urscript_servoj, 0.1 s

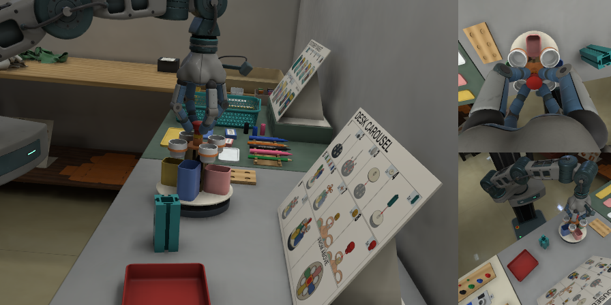R joints 61 -108 58 33 8 89 174, 511 229 194, 0 0 -100, -71 -70 0, 29, tips 0 -24 158, 23 0 158, 0 24 158, -25 0 158. Torso joints 582. Camera 808 -699 470, -22 92 -33, 96 26 8
servoj([1.0697, -1.8807, 1.0084, 0.5745, 0.1389, 1.5575, 3.0354])
rq_move(208)
set_thumb([0.000, -0.024, 0.158])
set_index([0.023, 0.000, 0.158])
set_middle([0.000, 0.024, 0.158])
set_ring([-0.025, 0.000, 0.158])
set_torso([0.582])

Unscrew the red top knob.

servoj([1.0679, -1.8831, 1.0077, 0.5698, 0.1575, 1.5627, 2.7412])
rq_move(235)
set_thumb([0.000, -0.018, 0.154])
set_index([0.011, 0.000, 0.152])
set_middle([0.000, 0.011, 0.152])
set_ring([-0.012, 0.000, 0.152])
set_torso([0.579])
